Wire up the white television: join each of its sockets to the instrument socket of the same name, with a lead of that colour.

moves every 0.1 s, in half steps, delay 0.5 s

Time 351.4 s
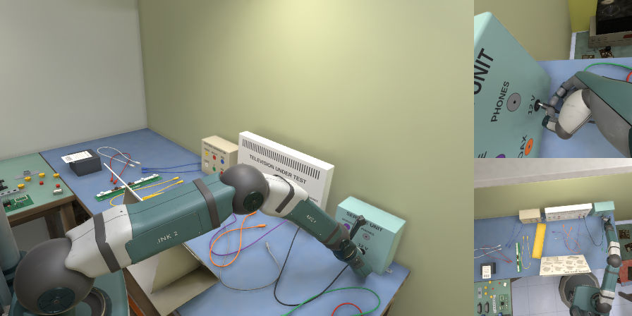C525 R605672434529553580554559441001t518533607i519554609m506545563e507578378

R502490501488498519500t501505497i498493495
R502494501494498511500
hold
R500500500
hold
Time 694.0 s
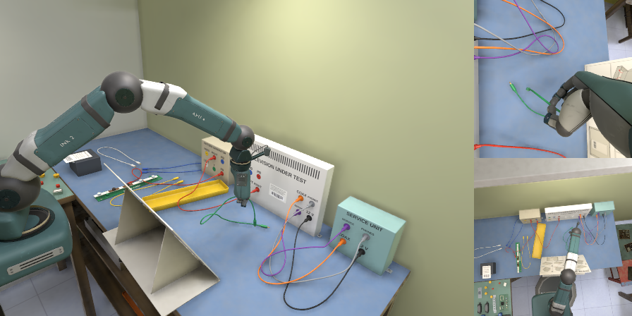C525 R513643471501580560499560420000t518539607i519552608m507545563e434546431

hold
hold
R494502518
R486506537
R480510548
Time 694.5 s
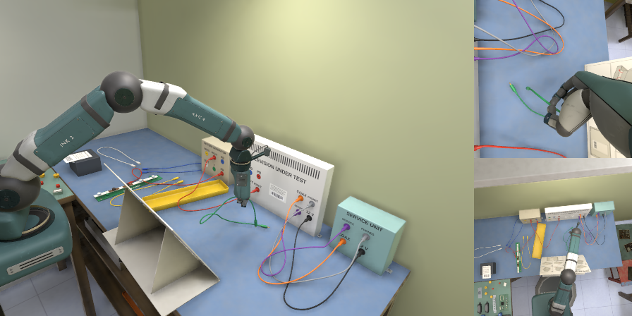C525 R512643471501580560499560420000t518539607i519552608m507545563e434546431

R478510554
R477510555
R478508557
R478508557
R478510554
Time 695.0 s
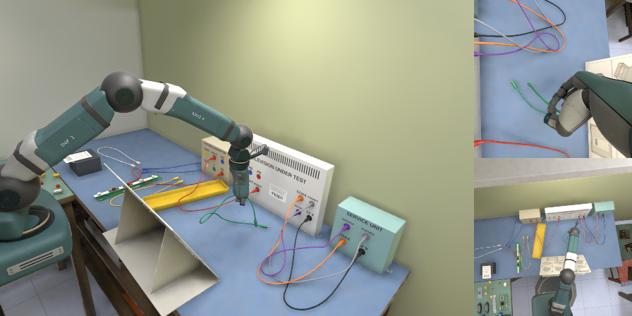C525 R510644476501580560499560420000t518539607i519552608m507545563e433547434

R480510548
R482506542
R489504524
hold
hold
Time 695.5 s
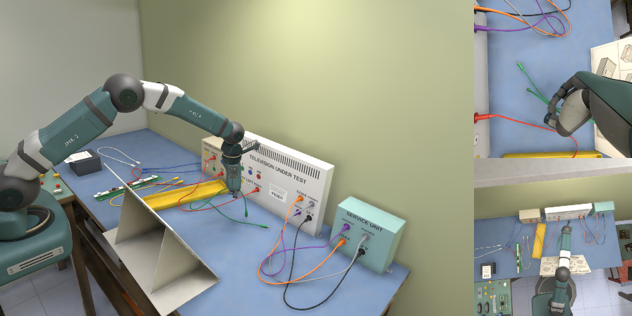C525 R504646492501580560499560420000t518539607i519552608m507545563e432550441

hold
hold
hold
hold
hold
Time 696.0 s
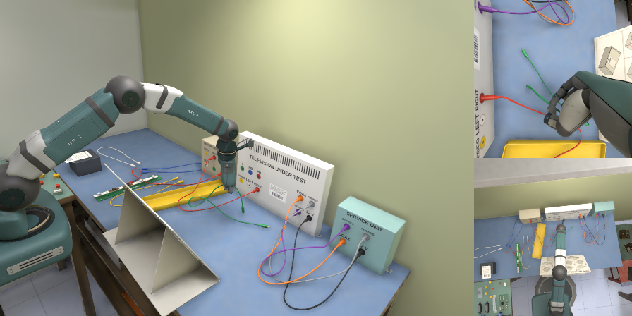C525 R501648499501580560499560420000t518539607i519552608m507545563e431551444

hold
R518498496504508495500
R537498491507518491500
R548498487510522487500
R551496487511524486500
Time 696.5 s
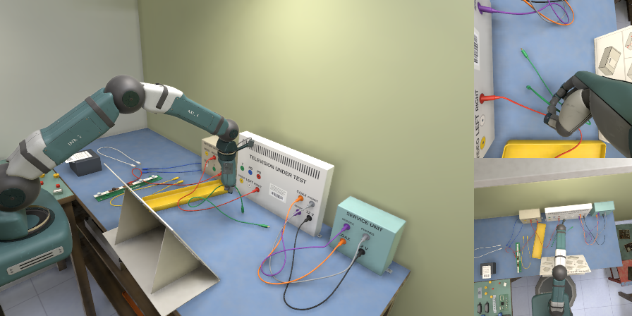C525 R501648499501580560499560420000t518539607i519552608m507545563e431551444

R554496487512526484500
R555498485512526484500
R547502489513522487500
R536506493510516490500
R518516499505510494500
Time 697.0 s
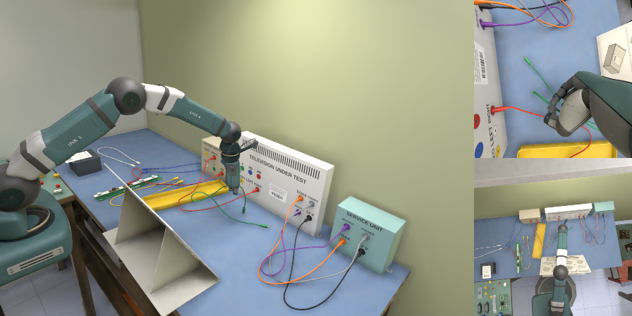C525 R510647497515576564494565424000t518539607i519552608m507545563e433552442

R499524504
R483524509499500502500
R471522510498496503500
R467520512496494505500
R464518513495494506500
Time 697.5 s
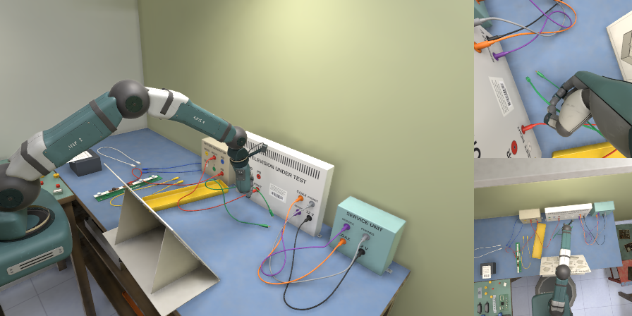C525 R523647495536566566488573433000t518539607i519552608m507545563e435554441

R466520511495494506500
R467522510495494506500
R465524508495496506500
R467526510495496506500
R468528508494494508500
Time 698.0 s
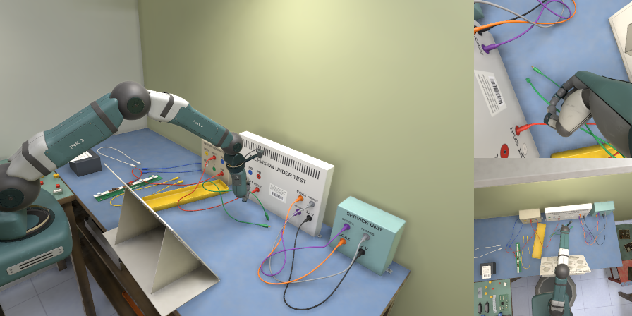C525 R516654497532568566487572432000t518539607i519552608m507545563e434555443

R471530508494494508500
R472530506494494508500
R475532506494494508500
R475532506494494508500
R478532505495494506500
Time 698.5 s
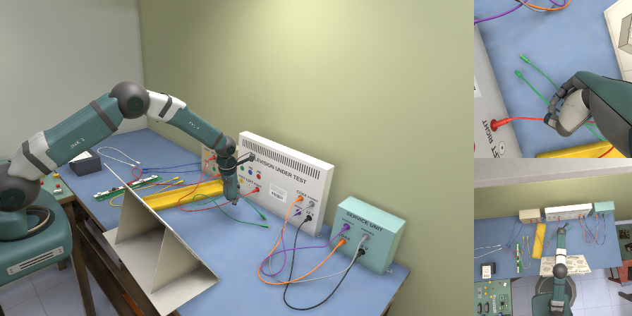C525 R507661500525573564486568428000t518539607i519552608m507545563e433556446

R481530505496496505500
R482528504496498505500
R485524503496498505500
R486520504498498503500
R490514503
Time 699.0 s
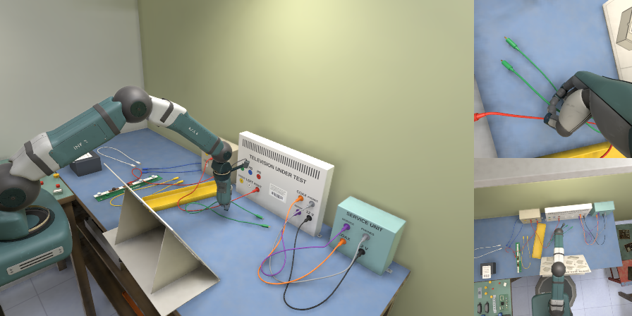C525 R499670501516578561485563424000t518539607i519552608m507545563e434560449

hold
hold
R501498498
hold
hold
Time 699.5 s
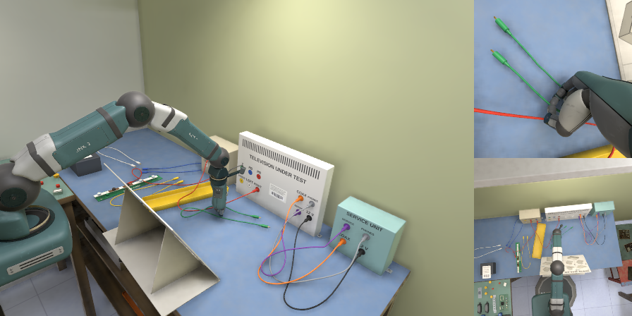C525 R495676503511580559485560422000t518539607i519552608m507545563e434564452

Rt501505497i501495497m500500501
Rt500500498i500501498m500499505
Rt500494500i499509499m499501507
Rt500492500i499511500m499499509
Rt500492501i499510500
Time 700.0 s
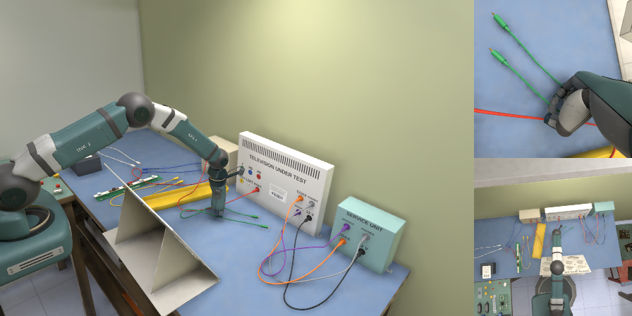C525 R495677502511580559485560422000t518539607i519552608m507545563e434563452

Rt500496500i499504500m500499504
hold
hold
hold
hold
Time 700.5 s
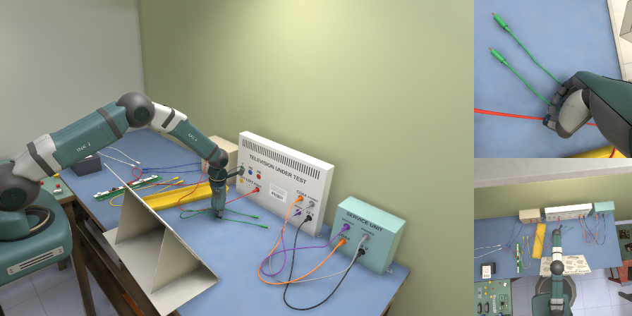C525 R495677502511580559485560422005t518533606i518561608m506544571e434563452

hold
hold
R500494497
R497486490
R497476488500502500500
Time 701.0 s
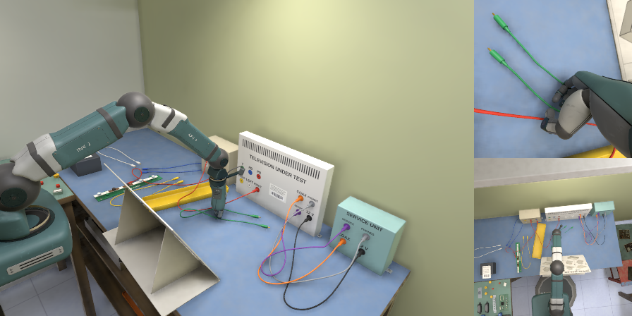C525 R495677502511580559485560422008t518531606i518564607m506543574e434563452

R497466488
R499460492
R499460494
R500470497
R500486500
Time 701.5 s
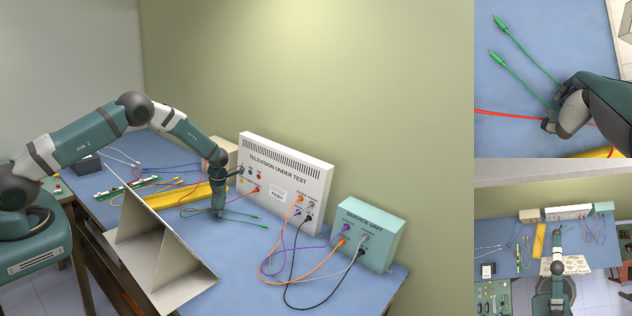C525 R494675501512580559485560422008t518531606i518564607m506543574e433561450

hold
hold
R506494492502490497500t500497500i500502500
R515486484506478492500
R520482478507472488500i500502500
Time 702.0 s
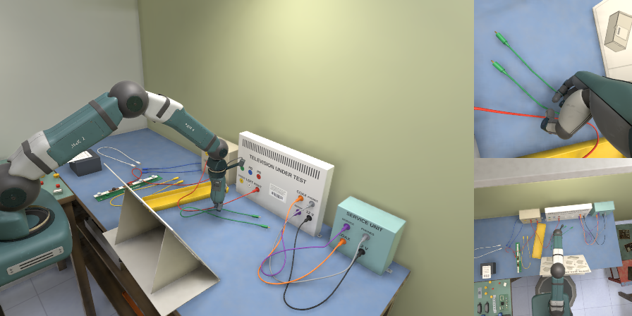C525 R494665499512580559484560422008t518531606i518564607m506543574e431555448

R521482476507470485500
R522484479506468487500
R519490482503466487500
R518498486503466487500
R517502491500466487500
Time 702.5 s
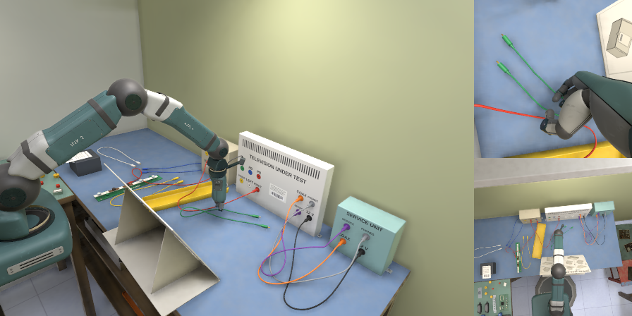C525 R496663497509578562495563422011t518528606i518565608m506543574e431552445

R518504494500466487500
R518504494498466486500
R517504491497466488500
R517504491497468488500
R518504494497468485500
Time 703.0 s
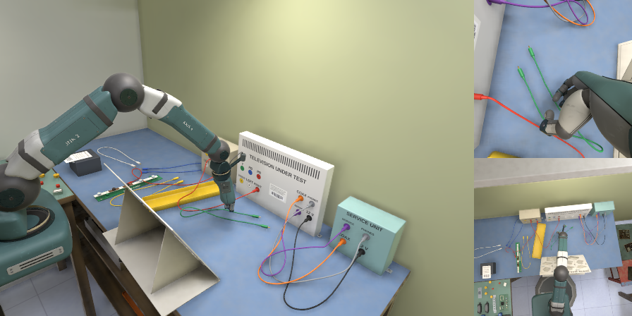C525 R501661493498575566527564428012t518528606i518566608m506543574e432549441

R516504492496466486500
R516506492496468486500
R518506494494468485500
R516504492494468485500
R516504492494468485500
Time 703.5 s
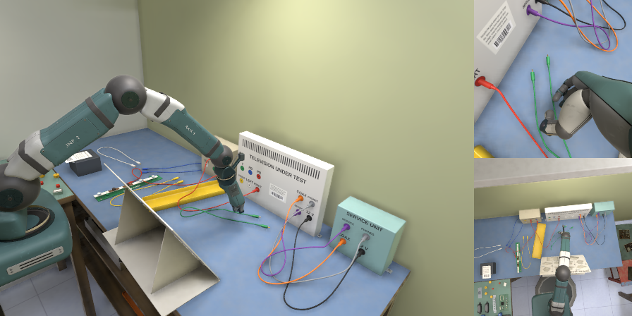C525 R506662491487578562556557440012t518528606i518566608m506543574e434551439

R517504495492468484500
R517504495491468485500
R516504492491468485500
R516504492491468485500
R516504492490470484500
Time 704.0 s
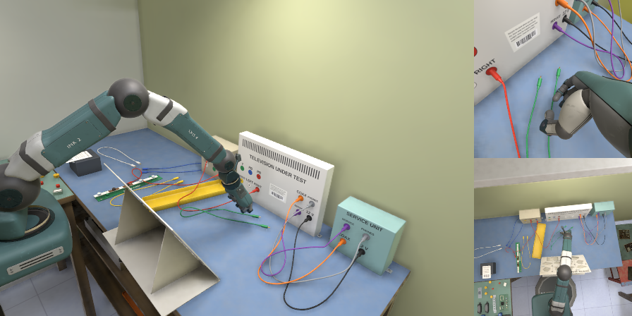C525 R510663488480583552579545459012t518528606i518566608m506543574e436552438

R517504495490470484500
R517502495490470484500
R517502495488470483500
R515504494488470483500
R515504494488470483500
